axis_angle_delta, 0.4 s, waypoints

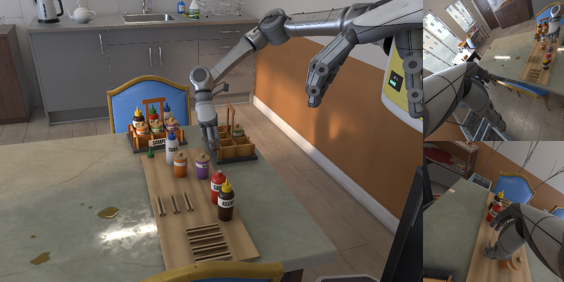R 582 -320 147, -12 1 -99, 3 100 0, 52, tips 13 17 134, 26 85 135, 7 85 135, -11 44 71. L 454 400 590, 0 0 -100, -91 42 0, 104, tips 9 10 133, 25 -112 135, 7 -113 135, -11 -113 131. Base. Camera 694 829 763, -8 -88 -47, -100 8 1

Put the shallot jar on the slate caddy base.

right position: 4.1 1.5 -1.7; rotation: 0.02 0.52 -0.86 3.6; gripper: 5.2; thumb: 0.0 0.0 0.0; index: 0.0 0.0 0.0; middle: 0.0 0.0 0.0; ring: 0.0 0.0 0.0
left position: 0.0 0.0 0.0; rotation: -0.55 0.76 -0.34 0.1; thumb: 0.0 0.0 0.0
base: 0.0 0.0 0.0
